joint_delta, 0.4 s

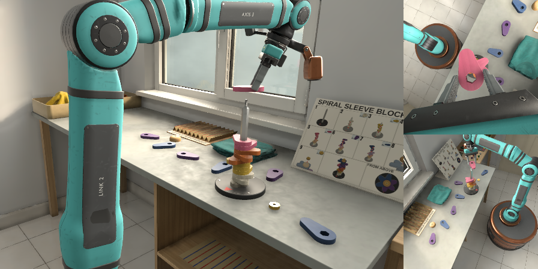R joints 7 -1 87 15 110 45, 583 -13 349, -24 28 -93, 76 65 0, 55. Base. Camera -186 -596 467, 66 70 -28, 73 -68 3

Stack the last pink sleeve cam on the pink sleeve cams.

R492489534548467601494 B500500500
